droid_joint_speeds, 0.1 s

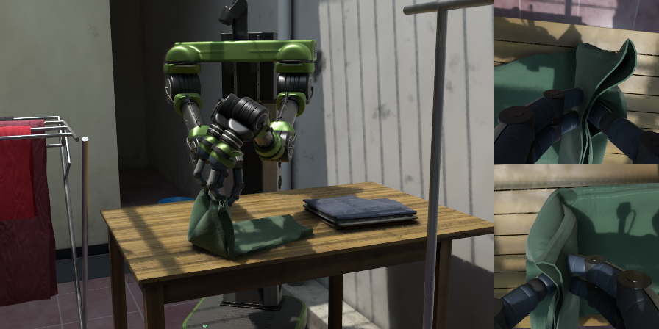R joints -34 53 72 -44 -113 -117, 644 78 956, 0 0 -100, -63 78 0, 0, tips 0 -20 144, 12 -2 145, -12 -2 145. L joints 0 58 61 31 -92 135, 782 161 957, 0 0 -100, 59 -81 0, 0, tips 0 15 145, 12 -2 147, -12 -3 147. Torso joints 473. Base. Camera 2207 588 1328, -95 -25 -18, -25 97 -1

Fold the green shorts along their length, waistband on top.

[-0.08, -0.01, 0.00, -0.02, -0.04, 0.06, 1.00, 0.000, 0.000, 0.000, 0.000, 0.000, 0.000, 0.000, 0.000, 0.000, 0.06, -0.07, 0.14, 0.03, -0.09, -0.01, 1.00, 0.000, 0.000, 0.000, 0.000, 0.000, 0.000, 0.000, 0.000, 0.000, 0.000, 0.000, 0.000, 0.00]
